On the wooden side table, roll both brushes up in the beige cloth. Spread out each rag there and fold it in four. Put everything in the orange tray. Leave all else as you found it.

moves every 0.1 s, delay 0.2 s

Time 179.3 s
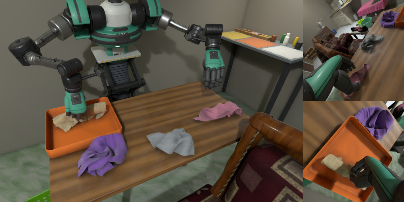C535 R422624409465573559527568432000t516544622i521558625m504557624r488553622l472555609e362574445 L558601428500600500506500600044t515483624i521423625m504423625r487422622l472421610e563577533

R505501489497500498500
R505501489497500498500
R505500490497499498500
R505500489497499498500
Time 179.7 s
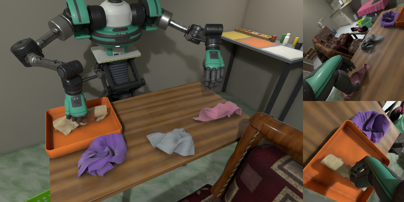C535 R424625404467575557528566430000t516544622i521558625m504557624r488553622l472555609e365574444 L558601428500600500506500600044t515483624i521423625m504423625r487422622l472421610e563577533

R505500489497500498500
R505500490497500498500
R504500492497500498500
R504500492497500498500
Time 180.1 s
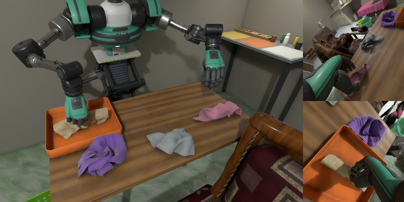C535 R426625399469578554530562428000t516544622i521558625m504557624r488553622l472555609e367575443 L558601428500600500506500600044t515483624i521423625m504423625r487422622l472421610e563577533

R503500493498500498500
R502500495498500499500
R501500497
hold
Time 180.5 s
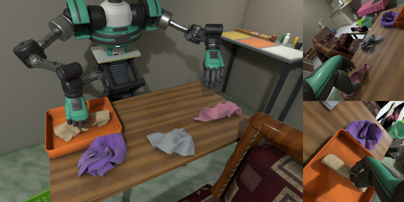C535 R428626396470581551532559426000t516544622i521558625m504557624r488553622l472555609e368575442 L558601428500600500506500600044t515483624i521423625m504423625r487422622l472421610e563577533

hold
hold
R501499498497500498500
R503498495494500496500
R504497492491499495500e492495502
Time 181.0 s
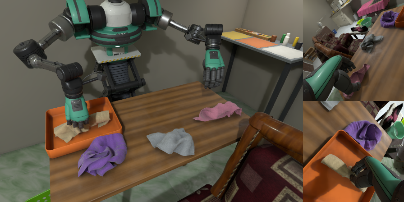C535 R428626396470581551532558425000t516544622i521558625m504557624r488553622l472555609e368575442 L558601428500600500506500600044t515483624i521423625m504423625r487422622l472421610e563577533

R504498491490499495500
R504498490489500494500
R505498490489500494500
R505498491489500494500
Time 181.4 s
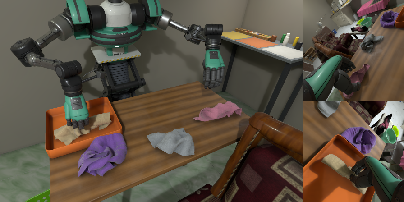C535 R430625391477589538536544418000t516544622i521558625m504557624r488553622l472555609e364574444 L558601428500600500506500600044t515483624i521423625m504423625r487422622l472421610e563577533

R504498491490499494500
R504499492490500494500
R503500492491500495500
R503500492491500495500
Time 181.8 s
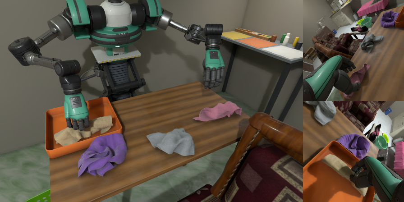C535 R432625387484596525540529413000t516544622i521558625m504557624r488553622l472555609e361574446 L558601428500600500506500600044t515483624i521423625m504423625r487422622l472421610e563577533

R503500492492500495500
R503501493492500495500
R503501494492499495500
R502502496492499495500
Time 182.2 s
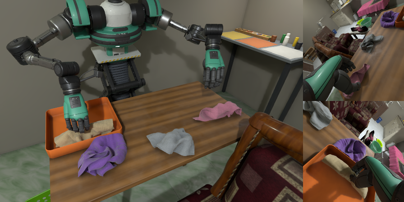C535 R434625383491599513541516410000t516545622i521558625m504557624r488553622l472555609e358574448 L558601428500600500506500600044t515483624i521423625m504423625r487422622l472421610e563577533

R501501498493500495500
R499503500493500496500
R499504502493500495500
R498505503494500495500
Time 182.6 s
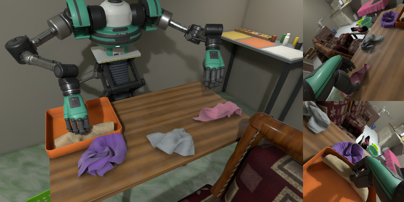C535 R435626382497600503542504409000t516545622i521558625m504557624r488553622l472555609e355573451 L558601428500600500506500600044t515483624i521423625m504423625r487422622l472421610e563577533

R498505504494500495500
R497505505494500497500
R497506506495500497500
R497505507495500497500
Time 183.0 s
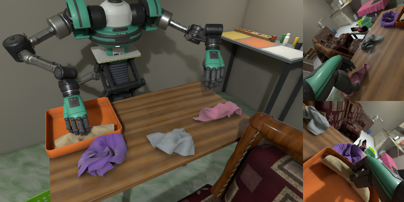C535 R434629383503600494542493410000t516545622i521558625m504557624r488553622l472555609e350572454 L558601428500600500506500600044t515483624i521423625m504423625r487422622l472421610e563577533

R497504507495500497500
R497504508495500498500
R497504508495500498500
R497505508495500498500
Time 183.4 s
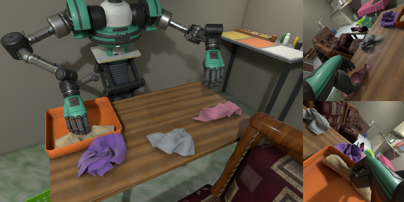C535 R433630385507599487542485410000t516545622i521558625m504557624r488553622l472555609e347571457 L558601428500600500506500600044t515483624i521423625m504423625r487422622l472421610e563577533

R497504508496500497500
R496504507496500497500
R497504507496500498500
R497504507497500499500
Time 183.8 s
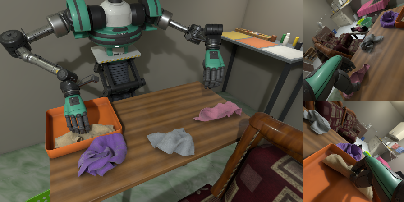C535 R432632388511598481541478411000t516545622i521558625m504557624r488553622l472555609e344569459 L558601428500600500506500600044t515483624i521423625m504423625r487422622l472421610e563577533

R498503506498500499500
R499502504499500499500
hold
hold
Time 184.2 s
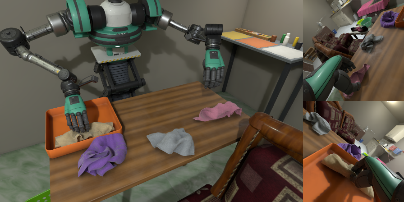C535 R431633390512597477540474412000t516545622i521558625m504557624r488553622l472555609e342568461 L558601429500600500506500600044t515483624i521423625m504423625r487422622l472421610e563577533

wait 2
R499501500t501510496i499490497m500497499
R499500500500500501500t500502499i499495498m501500500r500503500l500503500
R499499500t500490502i500502500m500504501r500508500l500506500
R500498500t499489502i500502500m500503501r500507500l500506500
R500497500t500484502i500508500m500508501r500509500l500509500
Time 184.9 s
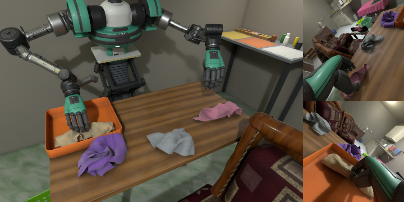C535 R431633390512597477541474412000t515543622i521558625m504558624r488556622l472558609e342568461 L558601429500600500506500600044t515483624i521423625m504423625r487422622l472421610e563577533

R500496501t500493501i500503500m500503500r500503500l500504500
R499496501501500500500t500493500i500506500m500506500r500506500l500507500
R499496501t500498500i500502500m500502500r500502500l500503500
R499496501501500501500t500494500i500506500m500506500r500506500l500506500
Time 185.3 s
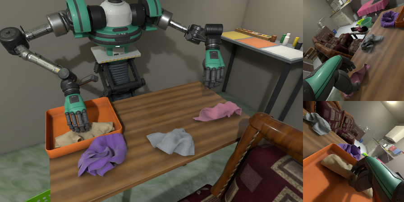C535 R431632391512597477541474412019t515530624i521564625m504564625r488564622l472566609e342567461 L558601428500600500506500600044t515483624i521423625m504423625r487422622l472421610e563577533

R500495501501500501500t500498500i500502500m500502500r500502500l500503500
R500492501502500501500t500496500i500504500m500504500r500504500l500504500
R500488502503499501500
R500484503503499502500t500497500i500503500m500503500r500503500l500503500
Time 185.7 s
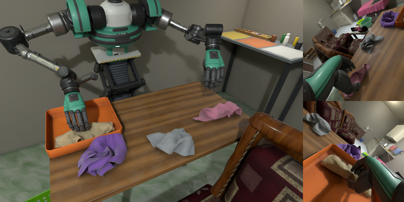C535 R431630391511597479541477412027t515526624i521568625m504568625r488569622l472571609e342566461 L558601428500600500506500600044t515483624i521423625m504423625r487422622l472421610e563577533

R501481503504498503500t500497500i500502500m500502500r500503500l500503500
R502478503505498503500i500502500m500502500
R504477502506498503500t500498500i500502500m500502500r500502500l500502500
R510476503506496504500
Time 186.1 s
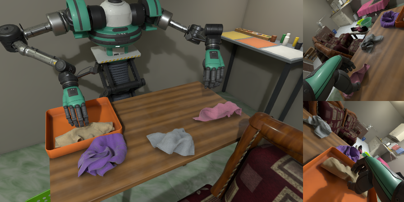C535 R431622392508599485544483412034t515522624i521571625m504571625r488572622l472574609e342563461 L558601428500600500506500600044t515483624i521423625m504423625r487422622l472421610e563577533

R517476504506494504500t500498500i500502500m500502500r500501499l500501500
R525475504506492504500i500501500m500501500
R531475505506491503500t500498500i500501500m500501500r500502500l500501500e524513479
R533477505506491503500m500501500
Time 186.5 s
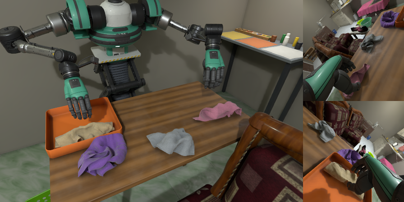C535 R437613394503600493551493414038t515521624i521574625m504574625r487573621l472576609e346566456 L558601428500600500506500600044t515483624i521423625m504423625r487422622l472421610e563577533

R528481505505492503500r500501500
R517489503503495502500
hold
hold
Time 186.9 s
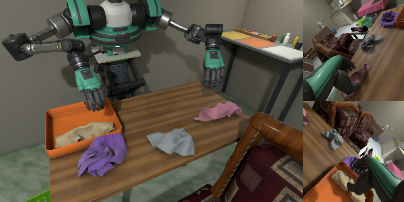C535 R448605396500600501560501420040t515519624i521574625m504574625r487575621l472576609e355570449 L558601428500600500506500600044t515483624i521423625m504423625r487422622l472421610e563577533

hold
hold
hold
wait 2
R507501498499496500500i500501500l500501500
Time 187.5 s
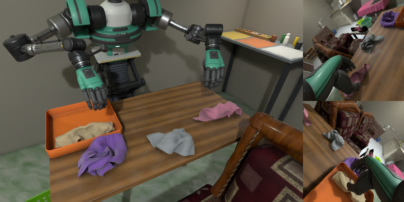C535 R448605396500600501560500420040t515519624i521574625m504574625r487575621l472576609e356570449 L558601428500600500506500600044t515483624i521423625m504423625r487422622l472421610e563577533

R514502497498493500500t500499500m500501500r500501500l500502500
R521503496498490500500i500501500
R523503496498488500500t500498500i500501500m500501500r500502500
R525504496498486500500m500501500r500501500
R526504495498486500500i500502500m500501500r500501500l500501500
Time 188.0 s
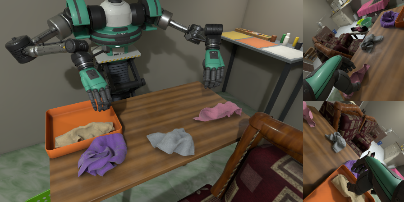C535 R454606394500600498568499427041t515519624i521575625m504575625r487576621l472578609e361573446 L558601428500600500506500600044t515483624i521423625m504423625r487422622l472421610e563577533

R527505495498485500500
R528506495498485499500t500499500m500501500r500501500l501502500
R528506494497484499500
R528506494497484499500t500498500i500501500m500501500r500501500
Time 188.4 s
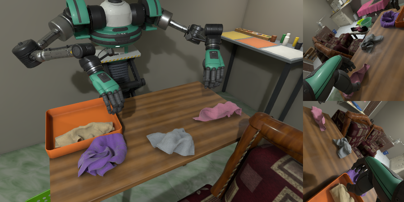C535 R464608392500600496582497443044t515518624i521577625m504576625r487577621l472579609e370576442 L558601428500600500506500600044t515483624i521423625m504423625r487422622l472421610e563577533

R527506495498484500500m500501500r500501500
R525507495498484500500i500501500m500501500r500502500l500501500
R523507495498485500500m500501500r500501500
R522507495498485500500
